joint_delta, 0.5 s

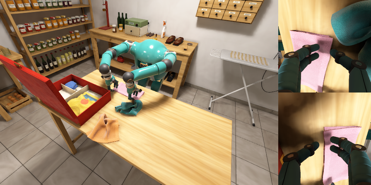R joints 126 27 -82 37 111 -108 -143, 591 -47 40, -35 -1 -94, -93 -4 35, 24, tips 0 -21 145, 12 21 146, -12 20 146. L joints 130 46 -98 57 -56 99 39, 581 143 38, -35 -2 -94, 94 4 -35, 24, tips 0 21 145, 12 -20 146, -12 -21 146. Torso joints 330. Base. Camera 1251 550 714, -68 -37 -63, -51 86 5

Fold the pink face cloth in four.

R535554478602514549547499t500500500i500501500m500500500 L537537504568475465535499t500500500i500500500m500500500 T499
